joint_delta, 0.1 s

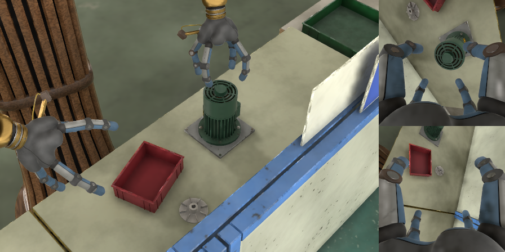R joints 38 42 -60 120 74 -95 62, 577 28 378, 1 67 -74, 100 1 2, 195, tips 0 -110 179, 109 0 179, 0 109 179, -109 0 179. L joints -45 -53 84 143 64 -94 41, 346 515 272, 35 -7 -93, -76 -60 -25, 133, tips 0 80 179, 73 0 179, 0 -73 179, -73 0 179. Torso joints 523. Camera 1394 -24 1356, -61 25 -75, 40 91 -3

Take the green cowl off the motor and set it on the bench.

R500500500501500500500500 L491500484497480499497503t500498499i505500500m500495500r495500500
